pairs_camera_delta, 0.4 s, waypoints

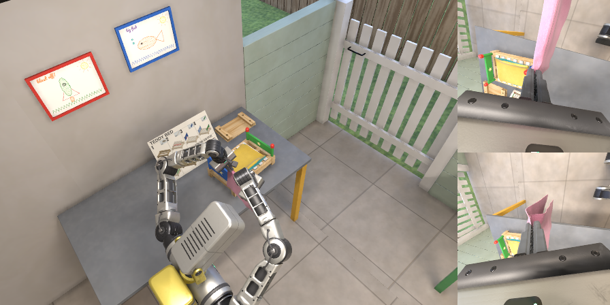R 126 188 1391, 34 45 82, -57 80 -20, 2. L 7 76 1504, 35 46 82, -72 69 -8, 2. Base. Camera 1606, -7 -66 -75

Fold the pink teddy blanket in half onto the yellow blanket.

R: position x=+2 y=+1 z=+1 rotation rx=-0.2 ry=+0.2 rz=+0.2 grip=+1 | L: position x=+0 y=-1 z=+1 rotation rx=+0.2 ry=-0.3 rz=+0.1 grip=+1 | base forward=+101 left=+0 turn_left=-0.1
